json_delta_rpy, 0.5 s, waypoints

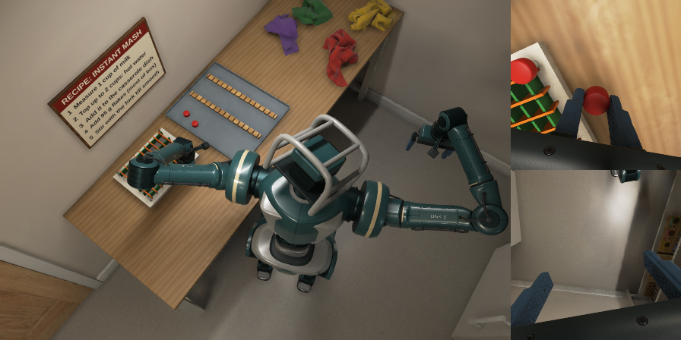R 313 -365 1161, 0 0 -100, 0 100 0, 110. L 139 477 891, 0 0 -100, -85 -53 0, 29. Base. Camera -414 -3 2379, 38 14 -91, 27 -96 -3

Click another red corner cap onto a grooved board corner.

{"right": {"position": {"x": 0.2, "y": 0.3, "z": 0.2}}, "left": {"position": {"x": -113.7, "y": 98.7, "z": 5.9}, "rotation": {"roll": -0.1, "pitch": 0.6, "yaw": 25.5}, "grip": 0.00}, "base": {"forward": 0.1, "left": 0.0, "turn_left": 0.0}}
